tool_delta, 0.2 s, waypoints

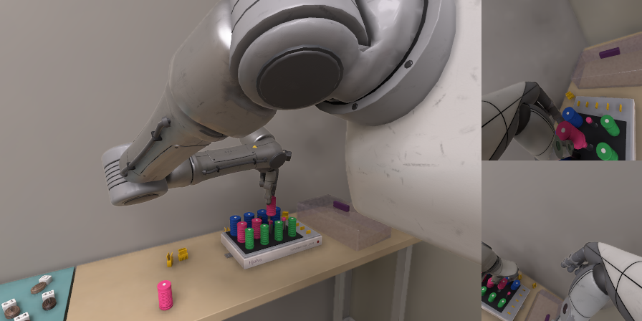R 248 -64 778, 0 100 0, -43 0 90, 104, tips 9 -10 133, 25 112 135, 7 113 135, -11 113 131. L 90 302 820, 0 100 0, -32 0 -95, 15, tips 15 -28 134, 16 -70 135, 7 -49 68, -11 -46 61. Base. Camera 466, -1 21 98, 100 2 0

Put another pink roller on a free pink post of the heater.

R501500500500500500500 L500501511501501500485t501489498i501510497m500500500r500500500 B500500500
